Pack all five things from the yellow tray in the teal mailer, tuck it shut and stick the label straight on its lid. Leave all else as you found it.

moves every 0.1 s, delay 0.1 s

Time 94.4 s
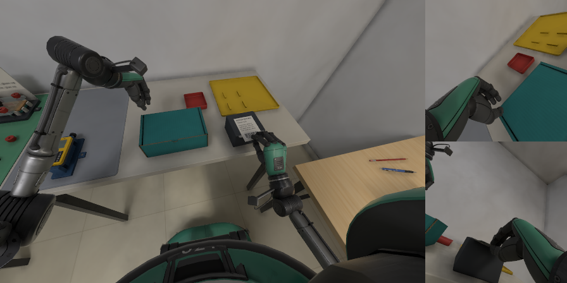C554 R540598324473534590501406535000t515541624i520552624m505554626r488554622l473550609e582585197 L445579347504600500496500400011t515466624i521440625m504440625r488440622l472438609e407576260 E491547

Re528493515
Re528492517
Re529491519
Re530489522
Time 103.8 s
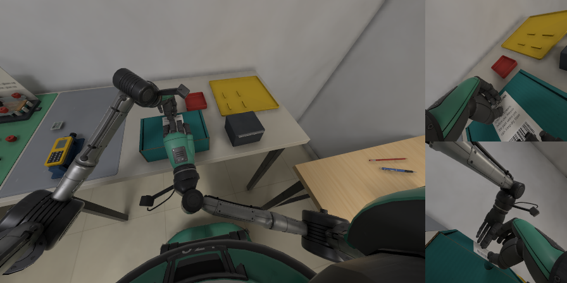C554 R471589322476548585484412545027t515526625i521568626m504568625r487569621l473571609e570599254 L465593347504600501497501400012t515467624i521439625m504441625r488440622l472438609e416583261 E491547

R503500502t500498500i500502500m500502500r500502500l500502500 L499506501i500497501
R520497506t500492500i500508500m500508500r500508500l500508500 L499498500
R539494510m500508500 L501490496499499500500
R550493512e549482501 L506490478i500500501m500491504
R552492512e550477502 L511495460i500503499m501503499
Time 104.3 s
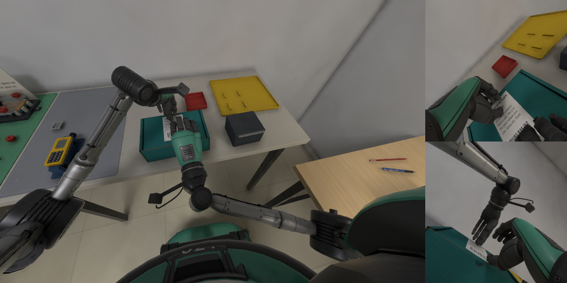C554 R479588323476548584484412545039t515520625i521574626m504574625r487575621l473577609e578597254 L465592346504600500497500400018t515467624i521436626m503432628r488440622l472438609e417582261 E491547

R550492514499500500500 L509504463i500504499m501508497
R548493517497500500500 L504510481m500508496
R547495523496500499500 L500511496m500505498
R547496526495501498500 L499509500
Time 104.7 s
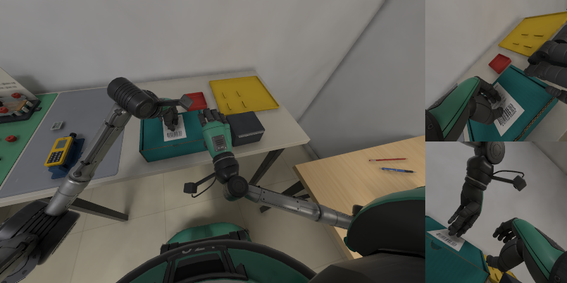C554 R499585329475549583484413547043t515518625i521576626m504576625r487577621l473578609e597587255 L468592334504600501497501400014t515467624i521439625m504437626r488440622l472438609e415586255 E491547

R546496526495501498500
R543496524495501499500 L500503499
R528498516 L500496498
L501490496
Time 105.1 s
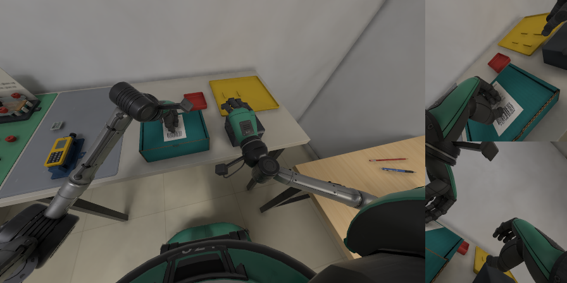C554 R517584339477556580482417553043t515518625i521576626m504576625r487577621l473579609e612572255 L468594334504600501497501400012t515467624i521440625m504440625r488440622l472438609e414586254 E491547

L503489487
L505495478
R500499499 L504504479
L502510489
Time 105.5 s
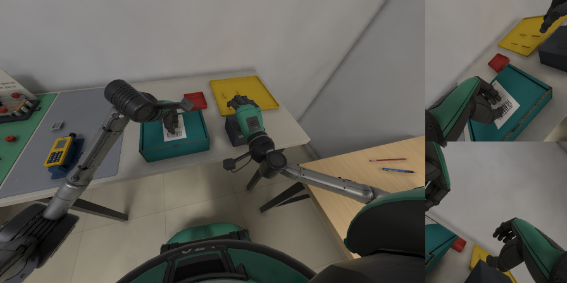C554 R520584340477556579482417554043t515518625i521576626m504576625r487577621l473579609e614570255 L470591329504600500497500400012t515467624i521440625m504439625r488440622l472438609e415586253 E491547

L501511497
L501509500
hold
hold
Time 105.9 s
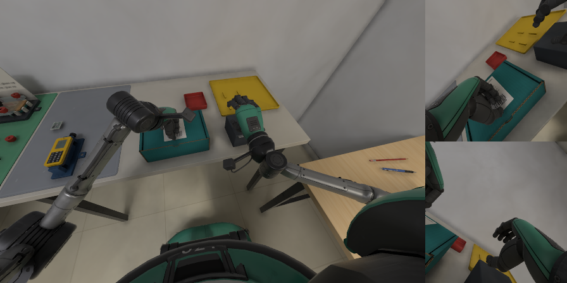C554 R520584340477556580482417553043t515518625i521576626m504576625r487577621l473579609e614570255 L470594326504600500498500400012t515467624i521440625m504440625r488440622l472438609e414588250 E491547

hold
Lm500499501
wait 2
Li500499500m500498501
R500500499
Li500499501m500498502
hold
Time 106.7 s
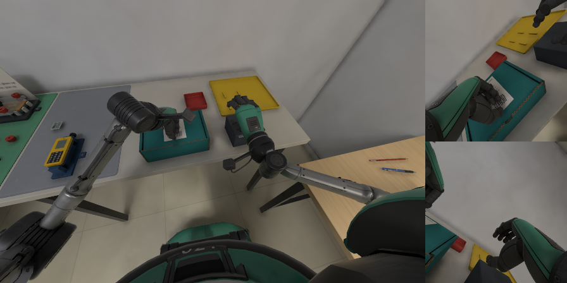C554 R520584340477556580482417553043t515518625i521576626m504576625r487577621l473579609e614570255 L470594326504600501498501400012t515467624i521440625m504440624r488440622l472438609e414588250 E491547

hold
Li500498500
Lm500497501
Lm500497502
Lm500497502
L500496499t500505500i500492500m500490502r500494500l500494500
L499483499t500511500i499485500m500483501r500491500l500491500
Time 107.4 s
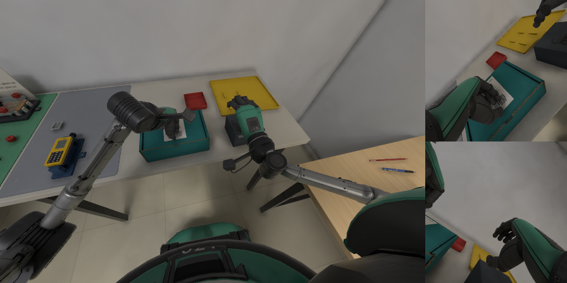C554 R520584340477556580482417553043t515518625i521576626m504576625r487577621l473579609e614570255 L470594326503600501498501400012t515467624i521439625m504440625r488440622l472438609e414588251 E491547

L489472499502500499500t500515500i500484500m501481500r500486500l500489500
L473471496506500499500i500491500m500491499l500489500
L456475492510500499500m500498499r500493500
L447478490512500499500i500501500
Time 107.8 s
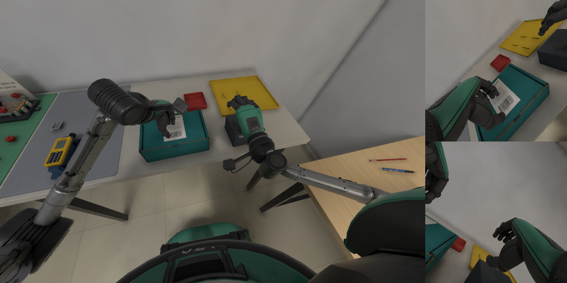C554 R520584340477556579482417553043t515518625i521576626m504576625r487577621l473579609e614570255 L465585325504600504498504400043t515481624i521423625m504422626r488426622l472426610e411586251 E491547

L444480490513500498500m500502500
L444480490513500498500m500501500
L444480490513500499500
L443480490513500499500
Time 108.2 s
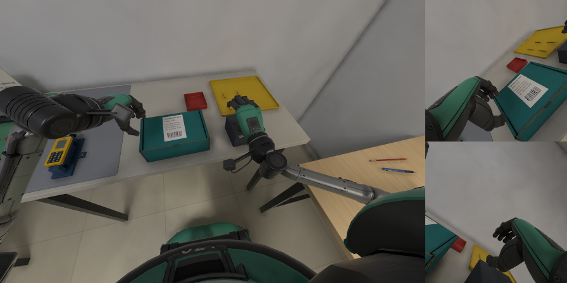C554 R520584340477556580482417553043t515518625i521576626m504576625r487577621l473579609e614570255 L444577322507598521498521402044t515483624i521424625m504424625r488424622l472422610e397582232 E491547

L454484492510500499500
L475491496
hold
L500501501500499501500
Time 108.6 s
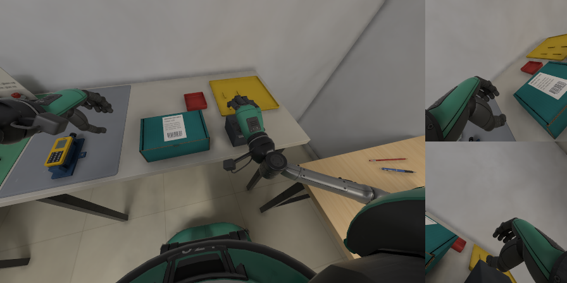C554 R520584340477556580482417553043t515518625i521576626m504576625r487577621l473579609e614570255 L427570320509594534497534406044t515483624i521424625m504424625r488424622l472422610e393579216 E491547

hold
hold
hold
hold
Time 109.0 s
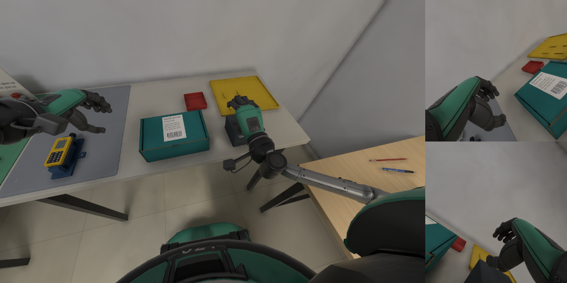C554 R520584340477556580482417553043t515518625i521576626m504576625r487577621l473579609e614570255 L427571320508594534498534406044t515483624i521424625m504424625r488424622l472422610e393579215 E491547

hold
hold
hold
hold
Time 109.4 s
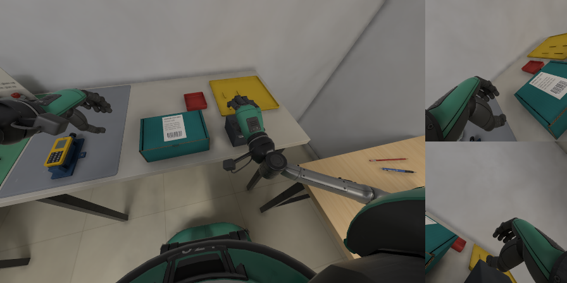C554 R520584340477556580482417553043t515518625i521576626m504576625r487577621l473579609e614570255 L427571320508594534498534406044t515483624i521424625m504424625r488424622l472422610e393579215 E491547

hold
hold
hold
hold
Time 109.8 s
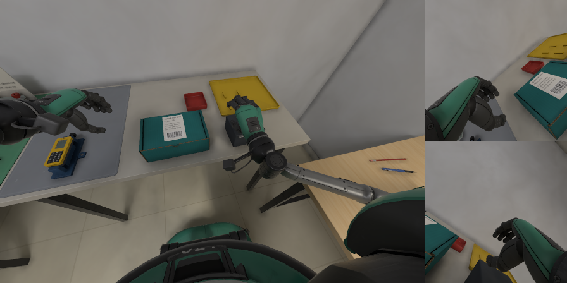C554 R520584340477556580482417553043t515518625i521576626m504576625r487577621l473579609e614570255 L427571320508594534498534406044t515483624i521424625m504424625r488424622l472422610e393579216 E491547

done
